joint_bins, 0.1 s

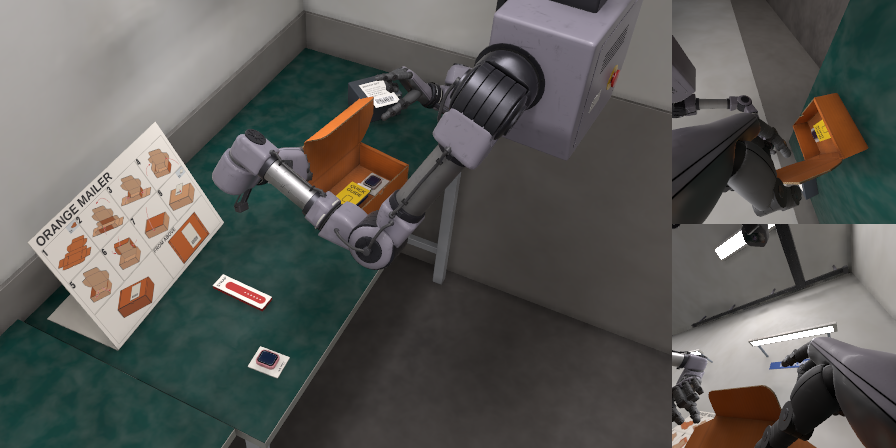R joints -7 19 91 148 -61 -102, 433 -130 1018, 48 87 -12, 25 -1 97, 67, tips 15 -9 124, 26 103 125, 5 44 75, -11 40 66, -27 37 59. L joints 18 18 94 86 -106 -146, 486 173 984, 46 -71 -53, 86 51 6, 23, tips 15 -20 124, 23 -74 126, 5 -43 74, -11 -40 66, -27 -37 60. Torso joints 551. Base. Camera -312 1203 2112, 39 -59 -71, -84 -55 0

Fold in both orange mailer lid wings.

131 132 131 123 125 126 141 128 131 128 128 125 128 128 128 128 128 128 128 128 128 128 128 128 128 128 128 128 61 128 128 128 128 128 128 128 128 128 128 128 128 128 128 128 128 128 128 128
